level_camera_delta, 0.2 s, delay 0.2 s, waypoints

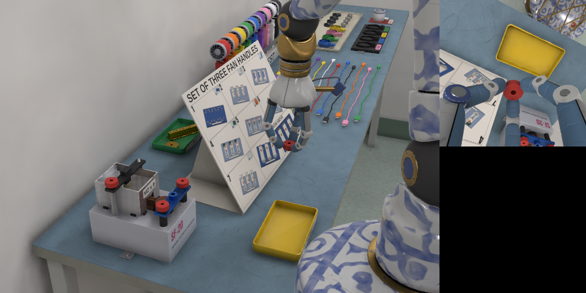R 143 515 944, 0 100 0, -47 0 -88, 21, tips 0 -18 146, 16 10 147, -16 10 147. Base. Camera 714, 0 49 87, 100 0 0

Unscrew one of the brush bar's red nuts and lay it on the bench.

R544501590500551499484t500503498i494497498m507497497 B500499501
